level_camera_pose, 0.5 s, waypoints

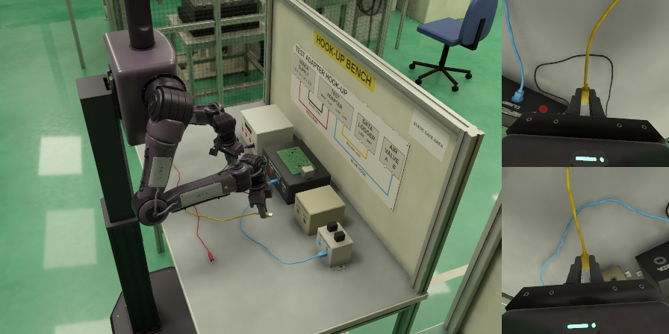R 48 1141 1207, 20 98 -3, 16 0 99, 14. L -69 1142 1488, 12 98 17, -79 0 61, 14. Base. Camera 1237, 0 61 79, 100 0 0
R512785552520598497516500599014 L483785622512598517421500561014 B500500500

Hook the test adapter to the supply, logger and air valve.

R534786549519598505476500597000 L517786593518598509452500588000
